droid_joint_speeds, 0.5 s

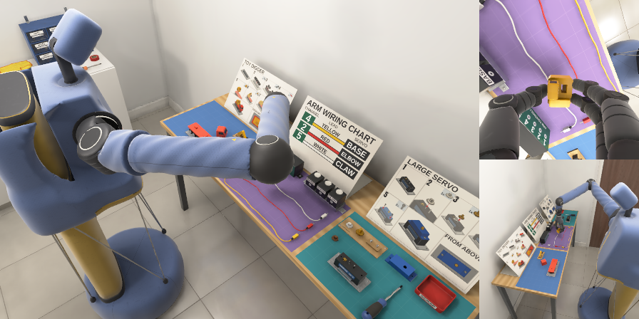R joints 117 53 -123 116 -74 10 -3, 669 -349 106, -2 0 -100, -90 44 1, 38, tips 0 -29 176, 15 31 178, -15 31 178. Torso joints 608. Base. Camera 48 -1158 1154, 36 63 -69, 87 -50 0

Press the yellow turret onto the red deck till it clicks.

[-0.09, -0.37, 0.15, 0.20, 0.09, -0.01, 0.27, 0.85, 0.000, 0.000, 0.000, 0.000, 0.000, 0.000, 0.000, 0.000, 0.000, 0.002, 0.000, 0.000, 0.000]
